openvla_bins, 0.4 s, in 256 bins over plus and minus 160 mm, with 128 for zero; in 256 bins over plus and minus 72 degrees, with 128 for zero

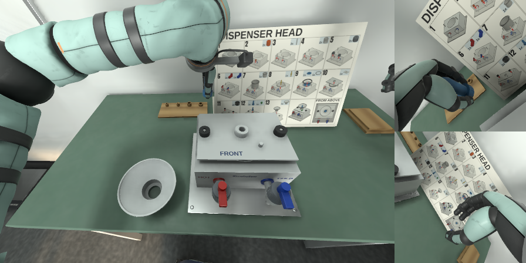R 372 -70 250, 6 66 75, -28 -71 65, 31, tips 12 18 104, 20 61 105, 5 61 105. L 30 -115 403, 6 65 76, -4 76 -65, 21, tips 13 -23 104, 20 -57 105, 5 -57 105. Base. Camera 385, -6 -66 -75

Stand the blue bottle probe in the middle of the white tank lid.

128 128 128 128 128 128 98 128 128 128 128 128 128 128 128 128 150 164 69 128 122 122 20 128 128 128 128 128 128 128 128 128 128 128 128
